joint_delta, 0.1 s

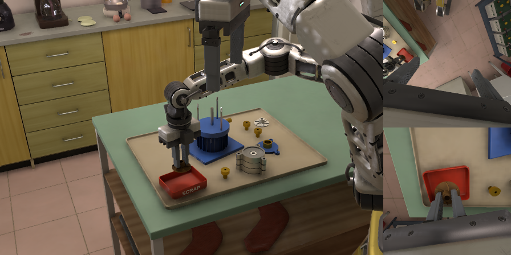R joints 94 13 -110 60 -77 76 76, 559 -87 92, 0 0 -100, -53 -85 0, 18. L joints -10 145 48 81 -34 115 -145, 321 244 530, 0 0 -100, 0 100 0, 110. Torso joints 439. Base. Camera 110 899 804, 34 -81 -49, -93 -37 -3

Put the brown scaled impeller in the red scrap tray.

R495499498499497495500494 L500500500500500500500500 B500500500
